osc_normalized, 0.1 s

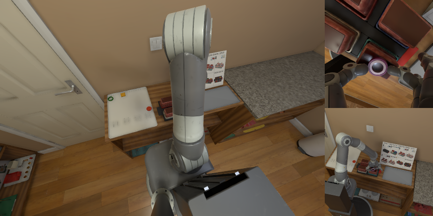R 395 -226 80, 0 0 -100, 45 -89 0, 40, tips 0 -35 158, 30 100 173, 0 28 159, -30 101 174. Base. Camera 6 132 789, 51 -19 -84, -34 -94 0

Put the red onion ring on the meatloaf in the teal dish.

[0.001, 0.000, 0.005, 0.000, 0.000, 0.000, 0.51, 0.000, -0.007, 0.006, 0.000, 0.000, 0.000, 0.000, 0.013, 0.006, 0.000, 0.000, 0.000, 0.000, 0.000, 0.000]
